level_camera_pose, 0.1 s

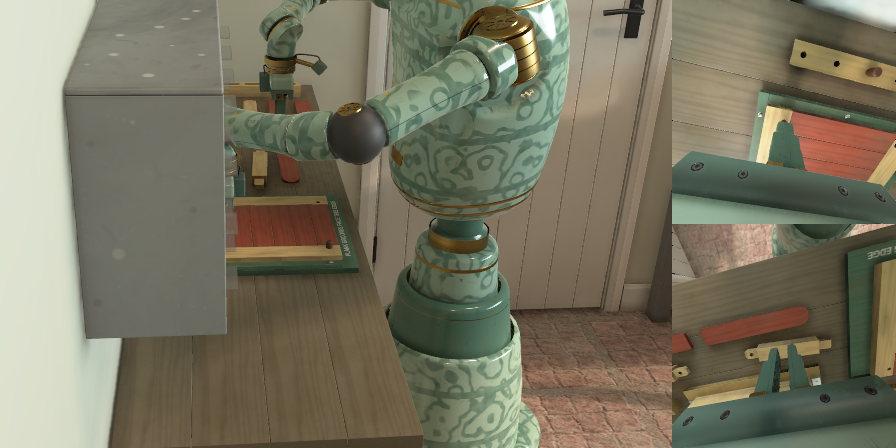R -92 752 2005, 0 100 0, 13 0 -99, 12. L -179 806 1577, -1 100 0, -13 0 99, 0. Base. Camera 867, 2 44 90, 100 -4 0
R477688751500600500513500401012 L455701644499600500487500599000 B500500500

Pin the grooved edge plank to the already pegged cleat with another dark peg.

L455704645499600500487500599000
